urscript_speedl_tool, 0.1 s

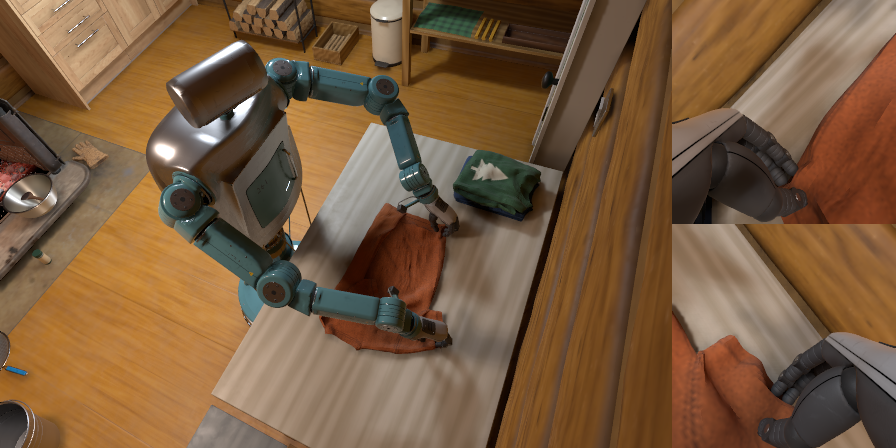R 123 1207 402, 1 100 0, 99 -1 -14, 25, tips 15 26 124, 21 66 125, 4 66 125. L 195 1207 749, 0 100 0, -87 0 49, 14, tips 15 -31 125, 21 -61 125, 4 -60 125. Base. Camera 1223, -9 83 55, 99 11 0

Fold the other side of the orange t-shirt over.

speedl(in_tool([0.000, -0.011, 0.000, 0.00, 0.00, 0.00]), a=5) # right
rq_move(209) # right
set_thumb([0.000, 0.010, 0.000]) # right
set_index([0.000, -0.014, 0.000]) # right
set_middle([0.000, -0.013, -0.004]) # right
speedl(in_tool([-0.001, 0.010, 0.000, 0.00, 0.00, 0.00]), a=5) # left
rq_move(246) # left
set_thumb([-0.004, -0.016, -0.004]) # left
set_index([0.000, 0.015, 0.000]) # left
set_middle([0.000, 0.016, 0.000]) # left
set_base([0.000, 0.000, 0.00])
